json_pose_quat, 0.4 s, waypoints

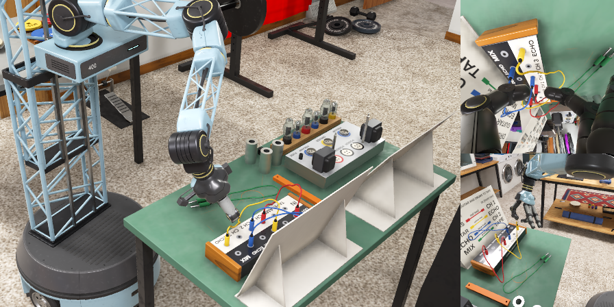R 829 -216 151, 19 40 -90, -89 46 2, 22, tips 0 -24 158, 30 124 157, 0 22 160, -30 122 160. Base. Camera 1485 -1294 1184, -43 71 -55, 83 55 5
{"arm": {"position": [0.829, -0.216, 0.151], "rotation": [0.190, -0.505, 0.832, 0.126], "gripper": 0.022, "thumb": [0.000, -0.024, 0.158], "index": [0.030, 0.124, 0.157], "middle": [0.000, 0.022, 0.160], "ring": [-0.030, 0.122, 0.160]}, "base": [0.000, 0.000, 0.000]}

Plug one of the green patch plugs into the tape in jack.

{"arm": {"position": [0.732, -0.113, 0.122], "rotation": [0.039, -0.482, 0.869, 0.103], "index": [0.030, 0.124, 0.158], "ring": [-0.030, 0.126, 0.156]}}
